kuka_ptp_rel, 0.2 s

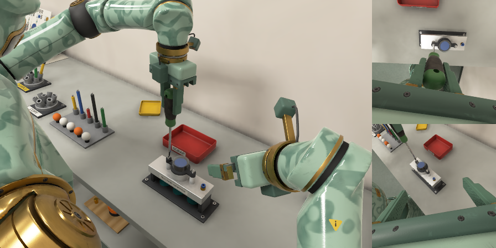R joints 39 66 1 124 -102 100 -52, 418 -259 270, 29 69 -66, 92 -39 0, 110. L joints 118 7 -83 87 -115 124 40, 433 -27 282, 0 0 -100, 0 -100 0, 32. Torso joints 298. Base. Camera 80 -455 614, 57 60 -57, 75 -66 5

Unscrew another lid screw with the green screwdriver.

R: PTP_REL {A1 -0.10, A2 0.01, A3 0.05, A4 -0.04, A5 0.01, A6 -0.02, A7 -0.07}
R: GRIP(110.0)
L: PTP_REL {A1 1.76, A2 -0.18, A3 -2.16, A4 -0.12, A5 3.39, A6 -2.86, A7 -22.80}
L: GRIP(0.2)
